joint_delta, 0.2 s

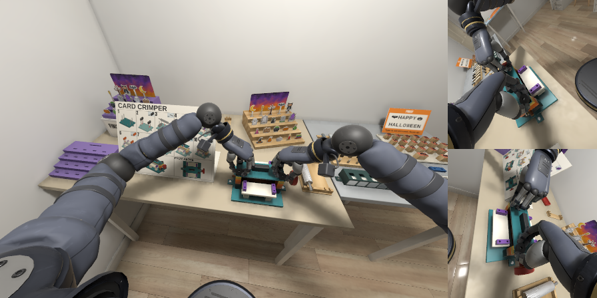R joints 68 45 -62 111 82 -71 -4, 492 -97 112, 0 -1 -100, 42 91 -1, 17, tips 16 31 123, 23 62 124, 6 63 124, -10 40 59, -21 40 54. L joints 64 33 -54 103 90 -81 -29, 476 53 112, 0 0 -100, 1 100 0, 18, tips 14 -30 124, 24 -63 125, 6 -62 124, -9 -40 59, -21 -40 54. Torso joints 654. Base. Camera 131 21 523, 72 18 -67, 25 -97 0

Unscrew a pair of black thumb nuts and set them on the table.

R510456510388661430181485t501523492i499490497m500491497r500501498l500501498 L459516528603325515799485t502492498i500504499m500502500r500499498l500499498 T499 B500500500
